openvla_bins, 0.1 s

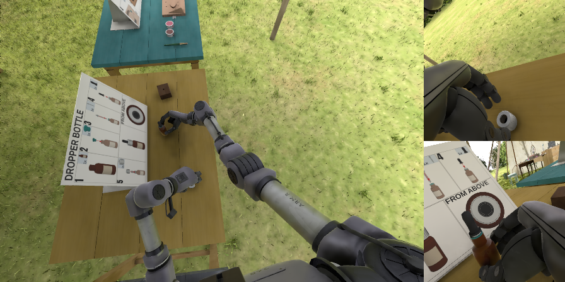R -228 -61 784, -71 64 28, -63 -77 15, 25, tips 15 24 125, 22 66 126, 5 63 125, -12 43 56, -28 40 51. L -87 181 687, 0 36 93, -80 55 -21, 38, tips 15 -21 124, 23 -73 125, 5 -73 125, -11 -40 66, -27 -38 60. Base. Camera 747, 0 -36 -93

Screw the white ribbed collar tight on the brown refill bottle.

128 128 128 128 128 128 29 128 128 128 128 128 128 128 128 128 128 128 128 128 128 128 128 129 129 126 128 128 101 128 128 128 128 128 128 128 128 128 128 128 128 128 128 128 128 128 128
